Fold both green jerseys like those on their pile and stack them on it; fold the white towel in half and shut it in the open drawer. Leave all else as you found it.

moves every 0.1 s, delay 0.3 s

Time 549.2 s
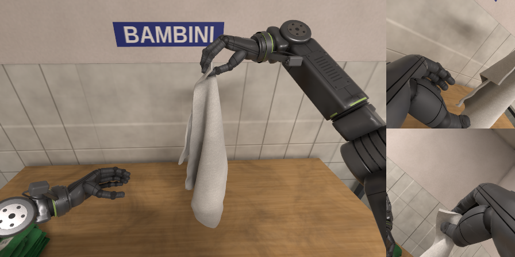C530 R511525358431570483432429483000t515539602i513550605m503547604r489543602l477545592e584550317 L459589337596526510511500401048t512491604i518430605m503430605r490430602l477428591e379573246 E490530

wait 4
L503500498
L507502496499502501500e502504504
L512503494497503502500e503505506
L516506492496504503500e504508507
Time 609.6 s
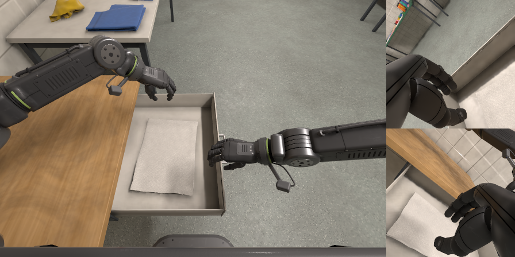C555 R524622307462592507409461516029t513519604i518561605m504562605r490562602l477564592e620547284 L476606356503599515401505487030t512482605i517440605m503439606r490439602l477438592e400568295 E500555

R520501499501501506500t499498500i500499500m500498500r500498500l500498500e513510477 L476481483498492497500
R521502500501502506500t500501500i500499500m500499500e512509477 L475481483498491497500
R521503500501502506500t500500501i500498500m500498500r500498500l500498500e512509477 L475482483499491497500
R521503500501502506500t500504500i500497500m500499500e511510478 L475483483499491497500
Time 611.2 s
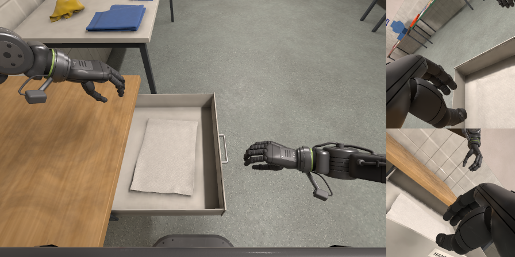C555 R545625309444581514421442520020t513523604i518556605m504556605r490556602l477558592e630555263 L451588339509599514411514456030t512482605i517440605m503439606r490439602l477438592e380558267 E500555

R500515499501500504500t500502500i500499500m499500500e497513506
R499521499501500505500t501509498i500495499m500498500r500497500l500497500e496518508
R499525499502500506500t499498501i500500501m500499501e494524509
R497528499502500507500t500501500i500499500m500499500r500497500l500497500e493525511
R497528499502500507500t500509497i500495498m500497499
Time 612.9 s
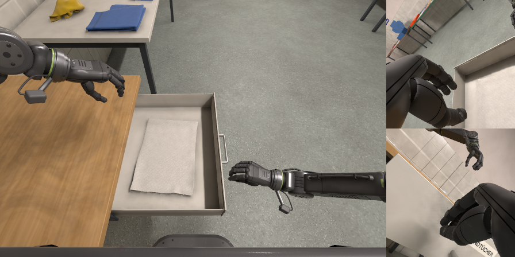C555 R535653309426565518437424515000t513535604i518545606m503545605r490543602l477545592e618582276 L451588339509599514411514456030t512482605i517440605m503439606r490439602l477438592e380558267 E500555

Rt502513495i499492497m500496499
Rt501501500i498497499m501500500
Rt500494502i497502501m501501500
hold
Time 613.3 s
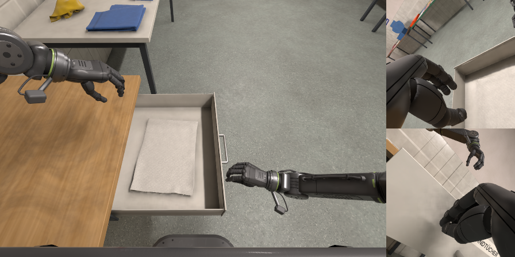C555 R534654309425564518438423515000t513544601i521541604m503542604r490542602l477544592e617584277 L451588339509599514411514456030t512482605i517440605m503439606r490439602l477438592e380558267 E500555

R498500499t500495501i500500501
R497500499t500495501m500500501
R495499499
R494499499t499495501i500499500
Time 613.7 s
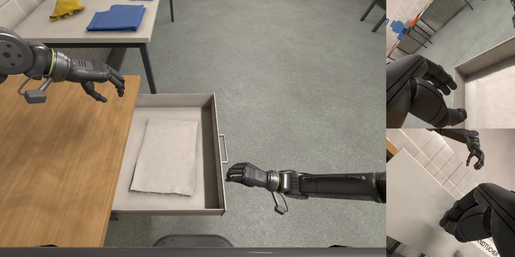C555 R534654309425564518438423515000t512543601i518544606m503542604r490542602l477544592e617584277 L451588339509599514411514456030t512482605i517440605m503439606r490439602l477438592e380558267 E500555

R493499499
R493500499t499496500i501500500
R493500500t499496500i501501500m499502501
R493500500t498495500
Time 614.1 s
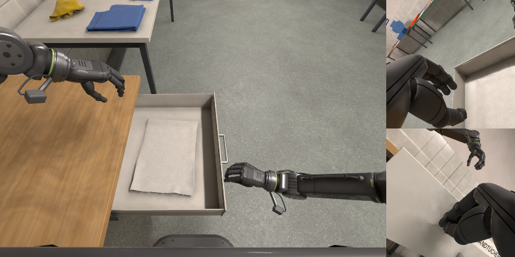C555 R532654308425564518438423515000t512541601i519543606m503541604r490542602l477544592e616585277 L451588339509599514411514456030t512482605i517440605m503439606r490439602l477438592e380558267 E500555

R492499499501500500500
R491499499
R491500499i501505502
R492500499i502506502
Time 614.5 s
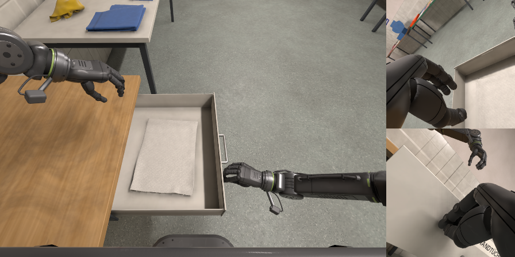C555 R529654308425564518438423515000t511539600i519540605m503540604r490542602l477544592e615585278 L451588339509599514411514456030t512482605i517440605m503439606r490439602l477438592e379558267 E500555

R492500499t498496500
R492500499
R491500499
R491499499
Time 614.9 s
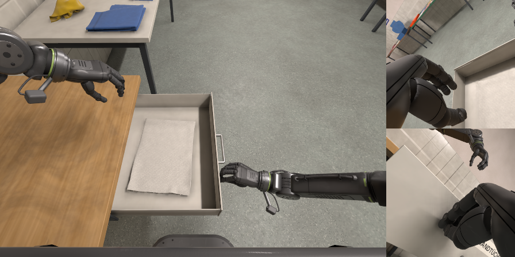C555 R527654309426564518437423515000t512539600i520541605m503540604r490542602l477544592e614586278 L451588339509599514411514456030t512482605i517440605m503439606r490439602l477438592e379558267 E500555

R492499499
R493500499m500502501
R494500499t498498501
R495499499t499502500i501503501m501499499
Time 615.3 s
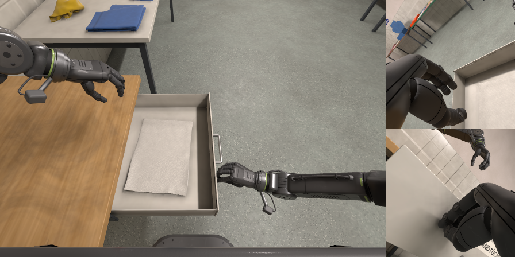C555 R524654308426564518437423515000t511537599i520541605m503542605r490542602l477544592e613587279 L451588339509599514411514456030t512482605i517440605m503439606r490439602l477438592e379558267 E500555

Rt501514494i500496498m501495497
Rt502523487i498489494m501492496
R499500499t501517491i499493496m501493496
Rt500508496i499500500m501496498
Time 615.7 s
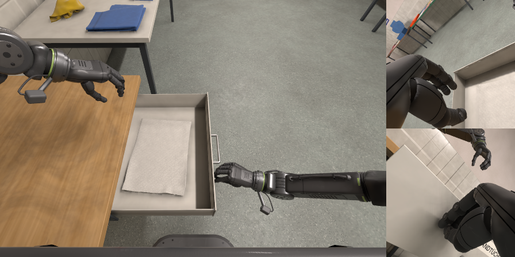C555 R523654308425564518438423515000t510538599i520540605m503543605r490542602l477544592e613588279 L451588339509599514411514456030t512482605i517440605m503439606r490439602l477438592e379558267 E500555

Rt498494503i500507504m501498499
Rt497490505i500508504m500499500
R497500499t497491504
R494500499t497492503
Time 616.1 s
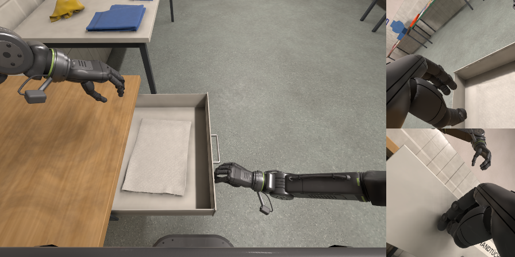C555 R523654308425564518438423515000t512545597i520539604m503542605r490542602l477544592e613588279 L451588339509599514411514456030t512482605i517440605m503439606r490439602l477438592e380558267 E500555

R490499499m500500499
R487499499t497493502e494503506
R484499499i502505501
R482499499t496493502
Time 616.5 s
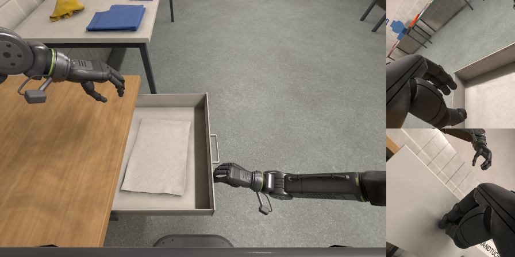C555 R521655308425564518438423515000t511542598i519539605m503542605r490542602l477544592e612589279 L451588339509599514411514456030t512482605i517440605m503439606r490439602l477438592e379558267 E500555

R480499499t496493502
R480499498i502506502
R480499498
R480500498i502507502
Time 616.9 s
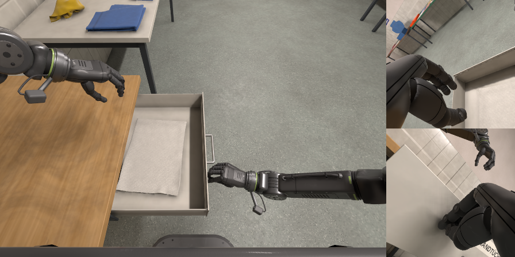C555 R516654308426564518437423515000t511541597i519539604m503542605r490542602l477544592e610590281 L451588339509599514411514456030t512482605i517440605m503439606r490439602l477438592e379558267 E500555

R480500499
R480500499
R480499499i503506502
R481499499i503507502
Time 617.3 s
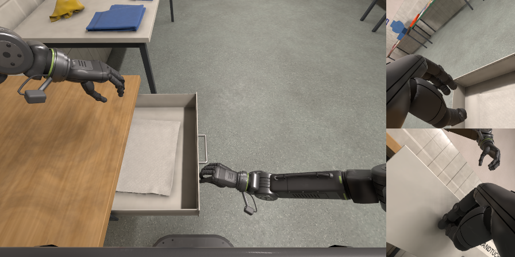C555 R510655308426564518437423515000t511541597i520539605m503542604r490542602l477544592e608592282 L451588339509599514411514456030t512482605i517440605m503439606r490439602l477438592e379558267 E500555

R480499498
R480499498
R480499498t496494502
R481499499
